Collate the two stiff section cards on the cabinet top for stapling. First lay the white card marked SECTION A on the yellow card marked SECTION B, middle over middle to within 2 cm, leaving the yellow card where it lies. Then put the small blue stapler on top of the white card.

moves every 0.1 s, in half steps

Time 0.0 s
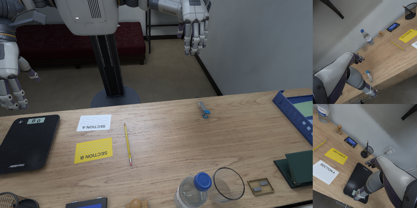C549 R409581328500600500517500401096t515488623i521606624m504606625r487607622l472604602e329556379 L526560371500600500483500599096t515512623i521394624m504394625r487393622l472396602e553561453

hold
Lt507496501i500497499m500499500
Lt537473501i501491496m500491499r500496499
Lt558443487i503475486m500478495r498487495l497496497
Lt552417467i505469479m500461482r496472485l494491493
Lt512411453i505469475m500464479r496469480l490484486
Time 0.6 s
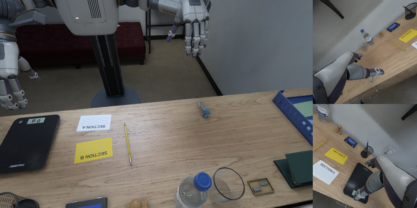C549 R409581328500600500517500401096t515488623i521606624m504606625r487607622l472604602e329556379 L526560371500600500483500599076t573462613i524373613m504371620r486380616l470394601e553561453

Lt487436463i503483483m500480487r497478484l491484485
Li501494493m500491492r498488489l493487486
Li500499499m501496496l497494493
Lt491495499i500500499l498496495
R498498500 L488508496i500499499l499498497
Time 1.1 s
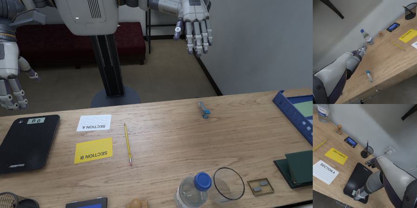C549 R409581328500600500517500401096t515488623i521606624m504606625r487607622l472604602e329556379 L526560371500600500483500599031t559399576i526358599m505347603r482356598l461379588e553561453

R496494500 L470520493498500500500i500498498
R492486498 L448536485496500498500t499499499l499498497
R488480498 L432546481492500498500
R484474496 L418554477492500498500t502500499l500498497
R480470496 L410560476492500500500t501500499l500498497
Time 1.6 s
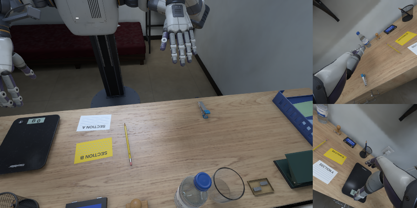C549 R407577328500600500517500401096t515488623i521606624m504606625r487607622l472604602e328555379 L513568367501600496483504598030t556396575i526357598m505347602r482355598l460379588e551566449

R478468496 L406564474492500500500
R480468496 L406564474492500498500t499499500
R482468496 L406562474490500498500
R482470496 L406562474490500498500
R484478498 L406562474490498498500t501500500
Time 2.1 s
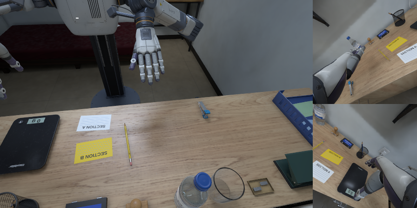C549 R403570327500600500517500401096t515488623i521606624m504606625r487607622l472604602e326551380 L492582361502599489483511598030t556396574i526357598m505347602r482355598l461379588e543577437

R490486498 L406564474492498498500t501500500
R494492498 L406564474492500498500e445540451
L406564474492500498500t498499500e445540455
R500498500 L408562474490500500500t499500500
L406564476490500500500
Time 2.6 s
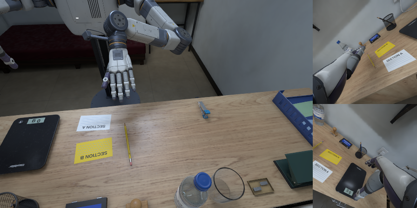C549 R401567327500600500517500401096t515488623i521606624m504606625r487607622l472604602e325550381 L467600353504598481482519597029t556396574i526357598m505347602r482355598l461379588e529587425

L408566474490500498500
L410570476492500498500
L416572475494500498500e436536475
L424576477494500500500e440534483
L438576479e448532491
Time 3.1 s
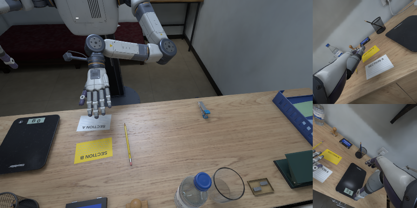C549 R401567327500600500517500401096t515488623i521606624m504606625r487607622l472604602e325550381 L445617346505597475482525595030t556396574i526357598m505347602r482355598l461379588e512597417

L452574483e458530499
L468568489
L482562490
L492554494
L498542496
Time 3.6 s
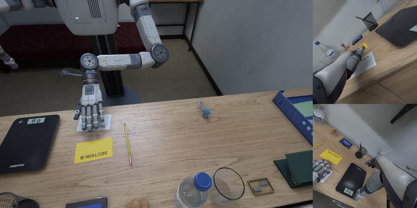C549 R401567327500600500517500401096t515488623i521606624m504606625r487607622l472604602e325550381 L438633343505597475482526595030t556396574i526357598m505347602r482355598l461379588e504604418

L498528498
hold
L500502500
hold
hold
L498512502
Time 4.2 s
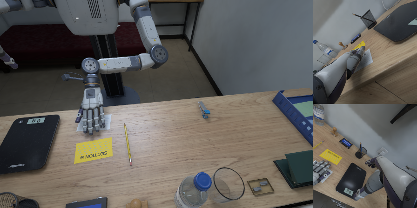C549 R401567327500600500517500401096t515488623i521606624m504606625r487607622l472604602e325550381 L437637343505597474482526595030t556396574i526357598m505347602r482355598l461379588e504605420

L498524502
L498528504
L500520508e502502504
L496510524500498500500i500502502r500499499
L495506542502496500500i500502502m499502502
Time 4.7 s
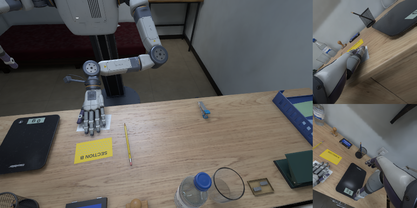C549 R401567327500600500517500401096t515488623i521606624m504606625r487607622l472604602e325550381 L437641345505596473482527595031t556396574i526356597m505345600r482354597l461379588e504607421

L491506558502494500500i500503502m499502503r500500499
L491506564504492500500i501499498m499502503r500501501
L489508564504492500500i501499498m500503503e494518516
L489508560504492500500i501499498m500503503l499498497e494516512
L491506548i500500498
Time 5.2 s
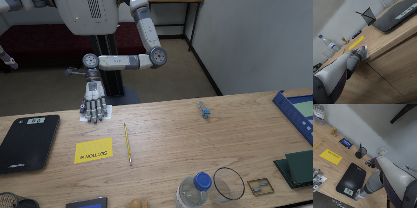C549 R401567327500600500517500401096t515488623i521606624m504606625r487607622l472604602e325550381 L434641359506596473477528593031t556396574i527357597m504345600r482354597l461379587e504611425

L495504534i500500498m500503504
L498498516i500500497
L502488504i500499496m500504504
L504470504498502498500i500499496
L504456512490504498500i500499500m500503503
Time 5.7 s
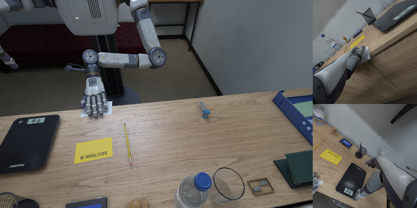C549 R401567327500600500517500401096t515488623i521606624m504606625r487607622l472604602e325550381 L434638363507596473476527593029t556396574i527356594m504349604r482355597l460379588e504611426

L508454526480508496500i500499501m500499499
L513460536476510494500i500501503m500498498
L515468538476510494500m500498498e534490515
L513478532480508494500e530490513
L508488518488504496500m500499499e518494508
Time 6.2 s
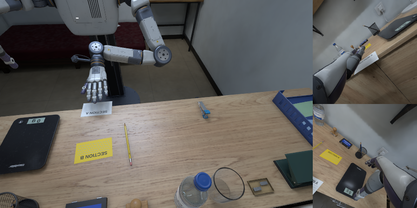C549 R401567327500600500517500401096t515488623i521606624m504606625r487607622l472604602e325550381 L437629370508589456484545588030t556396574i527356596m504347602r482355597l460379588e511609429

L502496508
hold
hold
hold
Lt503502501i500502502l500499498
Lt518518511i498510510m500506506r501502502
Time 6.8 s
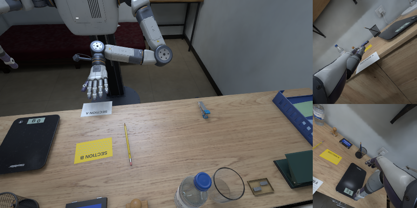C549 R401567327500600500517500401096t515488623i521606624m504606625r487607622l472604602e325550381 L437628371508588454485547587031t557397575i527357598m504347602r482355598l460379588e511609429

Lt521547529i496520518m500519515r502510509l502501501
Lt501575544i495528521m500533520r504525519l505506507
Lt458591541i496528518m500534515r504525517l509512511
Lt446573524i498517510m500527509r503526514l508509508
Lt453544506i499510505m500516504
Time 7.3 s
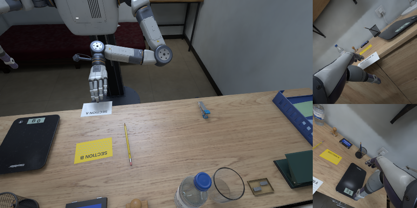C549 R401567327500600500517500401096t515488623i521606624m504606625r487607622l472604602e325550381 L437628371508588454485547587095t532499626i521391623m504388624r487386619l470391599e511609429

Lt477520497r501510504l503506504
Lt489509498
L500500498498500500500t495489500i500512502m500513500r500514501l502512507
L500502498494500500500t497485501
L502504496492500500500t499486501i500514501m500511500r500512500
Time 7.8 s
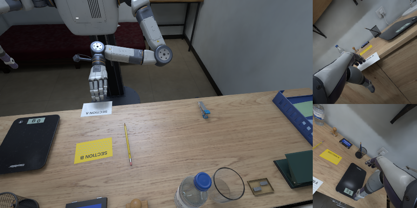C549 R401567327500600500517500401096t515488623i521606624m504606625r487607622l472604602e325550381 L437628371508588453485548586085t515503624i521403626m504403626r487402622l472401605e511610429

L502504496490502498500i500510500m500511500r500511500l501509504
L500504496488502498500i500510500m500512500r500512500l500510503
L500504496486500498500t500500498i500510500m500512500r500512500l500511502
L502504494486500498500t500493499i500510499m500512499r500512500l500513500
L502506492484500496500t500490500i500510500m500512500r500512500l500511500
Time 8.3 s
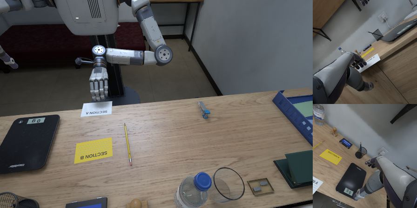C549 R401567327500600500517500401096t515488623i521606624m504606625r487607622l472604602e325550381 L437629369509581443487558580057t515492625i521421625m505421625r487421622l473420609e512610431

L502506492482500496500t500490500i500512500m499512500r500512500l500511500
L500506492482500498500t500489500i500512500m499512500r500512500l500512500
L500504494482500498500t500490500i500512500m500511500r500508500l500511500
L502504492480500496500t500489500i500506500m500505500r500506500l500505500e502500500
L502504492480502496500t500489500i500505500m500504500r500504500l500503500e502498498
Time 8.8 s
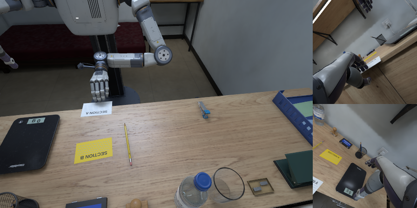C549 R401567327500600500517500401096t515488623i521606624m504606625r487607622l472604602e325550381 L438630367512571430489571570026t515476625i521436626m504436625r487435622l472434609e512611432

L502504492480502496500t500498499i500503499e502500500
L502504492480500498500t500495498i500505498m500503499e500502502
L502504492480500498500t500498500i500501500m500501500
L502502492480500496500t500493499i500502500m500501499
L502502492482500496500t501491498i500503499m500502499
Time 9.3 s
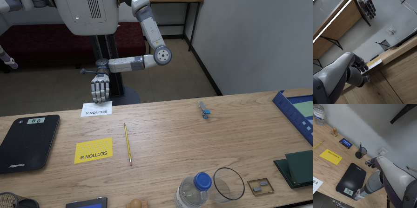C549 R401567327500600500517500401096t515488623i521606624m504606625r487607622l472604602e325550381 L438630364513558419491582557015t515469624i521440625m504439625r487437622l472435609e512611432

L502502492482500496500t500498500i500499500m500499500
L500502492482502498500t500500501i500499500m500500501
L500500492482502498500t500498500i500501500m501500500
L502500492484502498500t500492498i500504499m500502499
L502500494486500496500t499502501i500498501m500499500
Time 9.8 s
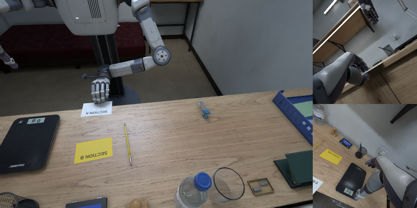C549 R401567327500600500517500401096t515488623i521606624m504606625r487607622l472604602e325550381 L439630362513546412493589546009t516464623i521442624m504440624r487437622l472435609e511612432

L502500494488500498500
L500500496488500498500
L502500496490500498500
L502500496
hold
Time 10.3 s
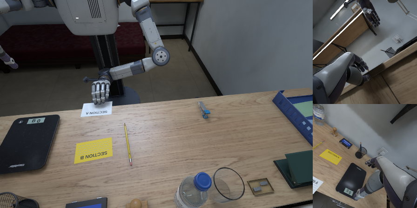C549 R401567327500600500517500401096t515488623i521606624m504606625r487607622l472604602e325550381 L439629361514538409495593538016t514468625i521438626m504438625r487437622l472435609e510613432

L500500498498500500500
hold
Lt501494500i500506500m500505500r500506500l500505500
hold
Lt500494500i500506500m500505500r500506500l500505500
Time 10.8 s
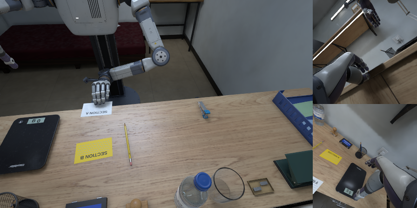C549 R401567327500600500517500401096t515488623i521606624m504606625r487607622l472604602e325550381 L439629361514537408495593537006t515464625i521443626m504442625r487442622l472439609e510613432

Lt500494500i500506500m500505500r500506500l500506500
Lt500494500i500506500m500505500r500506500l500505500
Lm500505500l501506500
Lt500496499i500504499m500500499r500506499l501507500
Lt501491497i500505498m500500499
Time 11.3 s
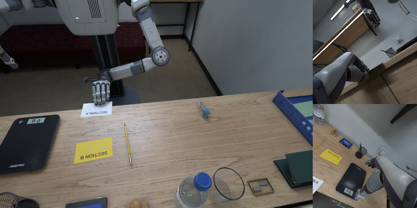C549 R401567327500600500517500401096t515488623i521606624m504606625r487607622l472604602e325550381 L439629361514537408495593537000t515461626i521447626m504446625r487449622l472448610e510613432

Lt501486495i499507497m500501499r500502499
Lt501485494m500502499r501502499
Lt501487495i499508497r501503499
L500498500t501489496i500507497r501503499
L500484498t501490497m500501500
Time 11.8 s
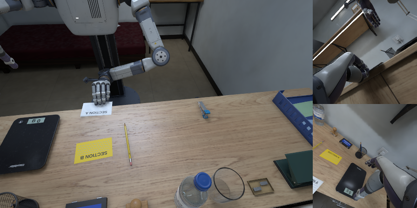C549 R401567327500600500517500401096t515488623i521606624m504606625r487607622l472604602e325550381 L439629361514537408495593537000t515460625i521447626m504447624r487449622l473450609e510613432

L500468496502500500500t501491497i499506498e508486488
L502448488506500500500t501492497i499505498e514478482
L504434478510498498500r500502499e516472476
L509428454516498498500t500493498e513464470
L513432430524496496500m500499500e511456462
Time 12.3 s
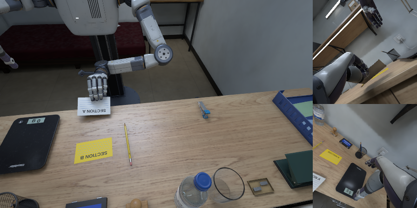C549 R401567327500600500517500401096t515488623i521606624m504606625r487607622l472604602e325550381 L440615354515545412495589544000t515459624i521446626m504447625r487450622l473450609e513607427

L516452410528496494500t500494498e505454458
L516472400530496493500e497458456
L518490396528496496500e491462458
L518496396526496496500e485464460
L518502404516498498500e485470468
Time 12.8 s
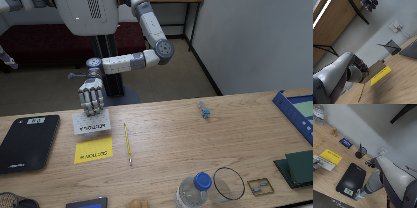C549 R401567327500600500517500401096t515488623i521606624m504606625r487607622l472604602e325550381 L445611330521563425497577564000t515459624i521446626m504446625r487450622l473450609e512597417

L514504414e484478474
L515506426
L513504436500500500500
L511504448
L509502458
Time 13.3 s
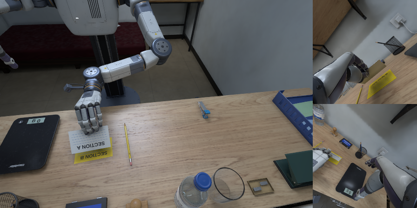C549 R401567327500600500517500401096t515488623i521606624m504606625r487607622l472604602e325550381 L448612314521564426497576565000t515459624i521446626m504446625r487450622l473450609e508593412

L504502476
L502500490
hold
hold
L500514496
L500526490500498500500
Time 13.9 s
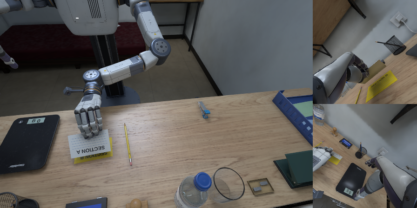C549 R401567327500600500517500401096t515488623i521606624m504606625r487607622l472604602e325550381 L448613311521564426497576565000t515459624i521446626m504446625r487450622l473450609e506593411

L502534488e484506496
L502532490500496500500
L500526500
L496526512
L496522514
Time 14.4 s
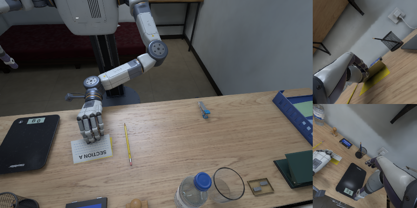C549 R401567327500600500517500401096t515488623i521606624m504606625r487607622l472604602e325550381 L448620311522564426496576565000t515459624i521446626m504446625r487450622l473450609e503596412

L496524514
L498520510
L498518508t500496499i500504499
Lt500498500i500501500r501500500
Lt500501500i500499500m500499500r500498500l500499500
